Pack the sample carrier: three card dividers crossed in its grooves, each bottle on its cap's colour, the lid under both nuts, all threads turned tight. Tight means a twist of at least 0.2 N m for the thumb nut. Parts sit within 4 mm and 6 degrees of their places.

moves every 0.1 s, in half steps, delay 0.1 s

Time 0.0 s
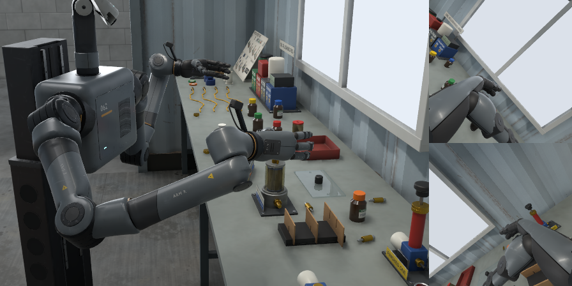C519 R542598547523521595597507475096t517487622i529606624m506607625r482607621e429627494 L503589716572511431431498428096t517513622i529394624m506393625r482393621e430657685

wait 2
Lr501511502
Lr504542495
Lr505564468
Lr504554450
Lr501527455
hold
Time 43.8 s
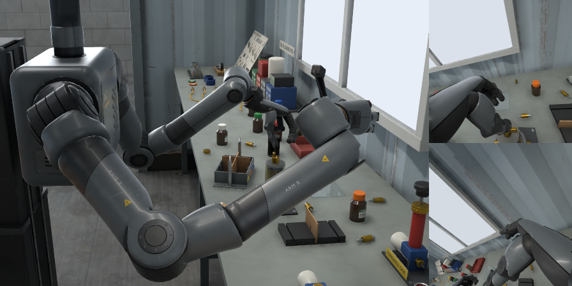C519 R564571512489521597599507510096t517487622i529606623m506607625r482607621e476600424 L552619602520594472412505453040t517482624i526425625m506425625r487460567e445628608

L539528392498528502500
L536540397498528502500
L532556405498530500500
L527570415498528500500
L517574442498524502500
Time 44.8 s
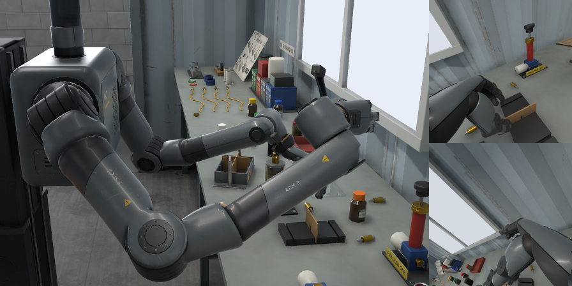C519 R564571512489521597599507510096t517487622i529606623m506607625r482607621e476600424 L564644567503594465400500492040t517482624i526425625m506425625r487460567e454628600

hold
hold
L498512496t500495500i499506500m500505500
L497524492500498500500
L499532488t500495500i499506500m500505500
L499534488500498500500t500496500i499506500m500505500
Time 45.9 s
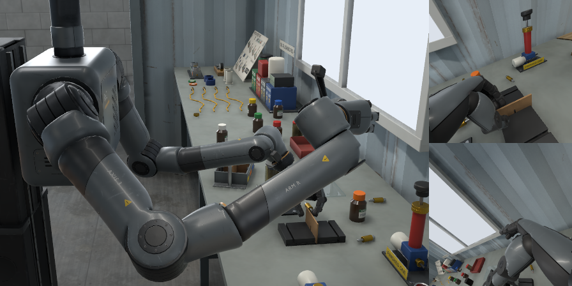C519 R564571512489521597599507510096t517487622i529606623m506607625r482607621e476600424 L564655564504594465400500490020t517473624i525438625m506436625r487460567e451630597

L500502498t500495500i499507500m500505500
Lt500495500i499507500m500505500
Lt500495500i500505499m500506500
Lt500495500m500506500
Lt500495500m500506500
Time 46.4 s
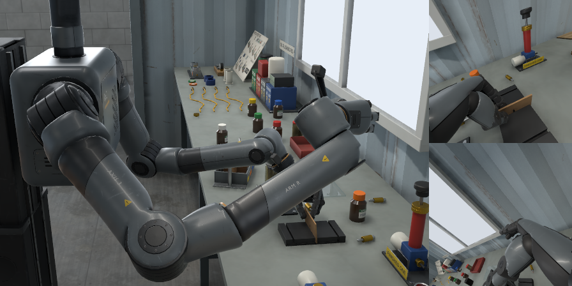C519 R564571512489521597599507510096t517487622i529606623m506607625r482607621e476600424 L564657563504594465400500490005t517466624i524447625m506443625r487460567e451630597

Lt500497499i500503499m500501499
Lt501492497i499506498m500502497r500500498
Lt502486495i499509497m500505496r500500497
Lt502485495i499510497m500506497
Lr500500497
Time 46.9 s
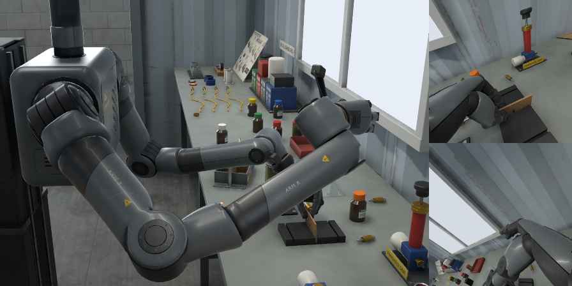C519 R564571512489521597599507510096t517487622i529606623m506607625r482607621e476600424 L564656563504594465400500490000t517463623i524448625m506447623r487460565e451630597

Li499510496r500500497
L500490500t502485495
L500466500r500500497
L498438502500494500500
L497416506500486500500
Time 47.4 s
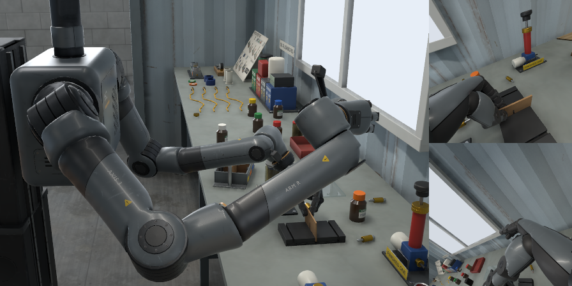C519 R564571512489521597599507510096t517487622i529606623m506607625r482607621e476600424 L564653563504594465400501490000t517463623i524449625m506448624r487460561e452630597

L491402513500480500500r500499497
L484396525500476500500
L477398540500472500500
L468406555500472500500
L462418569500472500500r500499499
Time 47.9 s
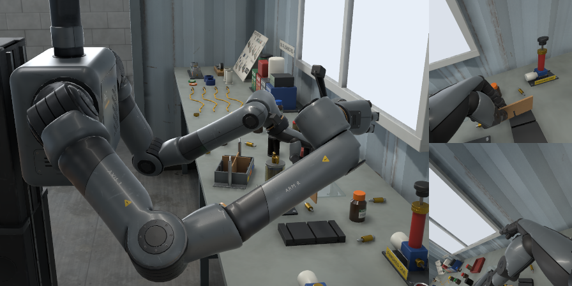C519 R564571512489521597599507510096t517487622i529606623m506607625r482607621e476600424 L561627569511593466404501471000t517463623i524449625m506448624r487459557e455628596

L456430578500472502500e496494524
L453444586500472502500
L449456592500472502500
L446468595500474502500
L444478597500474502500
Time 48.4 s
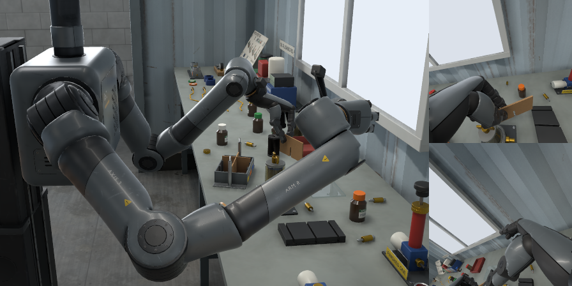C519 R564571512489521597599507510096t517487622i529606623m506607625r482607621e476600424 L548610590520593469415500447000t517463623i524449625m506448624r486458556e453627601

L444488601502472502500
L444496601502472500500
L444506599500472500500
L444514597500472502500
L444522597500472502500
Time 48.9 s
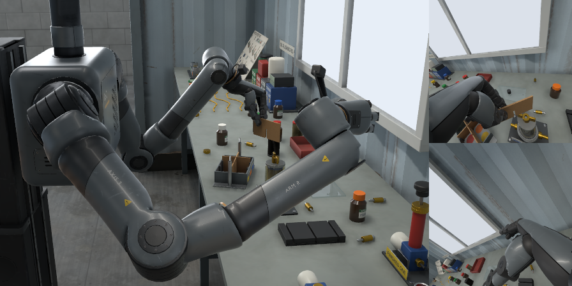C519 R564571512489521597599507510096t517487622i529606623m506607625r482607621e476600424 L533607617527593475432500427000t517463623i524449625m506448624r486458556e443629606

L446530595502472500500m500504498
L449542590502472500500
L451552584500474502500e441508493
L454564578500474502500e443508487
L459578568502472500500e446510474
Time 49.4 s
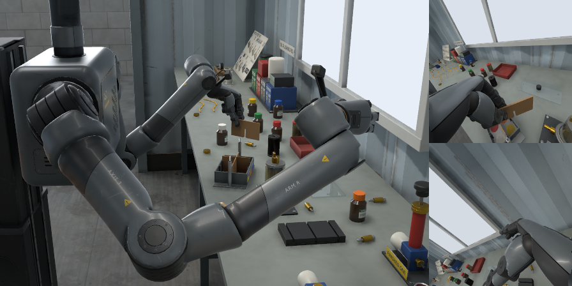C519 R564571512489521597599507510096t517487622i529606623m506607625r482607621e476600424 L519616643531593483453500412000t516463623i524449625m506448624r486458556e428631605

L468582553502474500500e455508468
L481576534502478500500e469506466
L489562517502484500500e478504476
L496540504500488500500e483502491
L498522500500492500500e488498501
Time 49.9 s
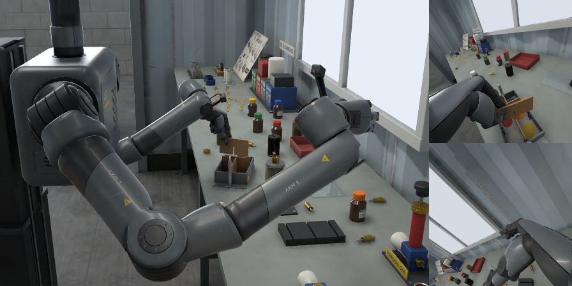C519 R564571512489521597599507510096t517487622i529606623m506607625r482607621e476600424 L511636656534593490473500404000t516463623i524449625m506448624r486458556e417633597

L500510500
L500506500
L500504500
hold
Li499510496m500503499
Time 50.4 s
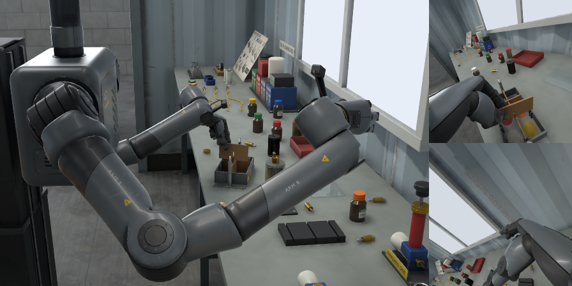C519 R564571512489521597599507510096t517487622i529606623m506607625r482607621e476600424 L511640656535593492476500403000t516463623i524449625m506448624r486458556e416633597

hold
hold
L500502500500496500500
L500504502500492498500
L500504502500490498500e498500498
